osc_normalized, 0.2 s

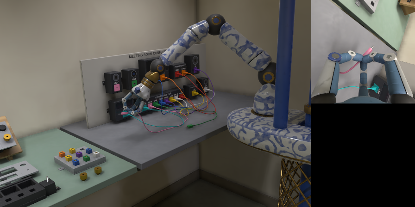R 517 451 127, 29 54 -79, 95 -7 30, 1, tips 0 -9 133, 4 3 129, -8 6 133. Base. Camera -556 1262 526, 71 -65 -26, -69 -73 -5

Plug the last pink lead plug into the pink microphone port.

[0.093, -0.100, 0.072, 0.005, -0.012, -0.217, 1.00, 0.000, 0.000, 0.000, 0.000, 0.000, 0.000, 0.000, 0.000, 0.000, 0.000, 0.000, 0.000]
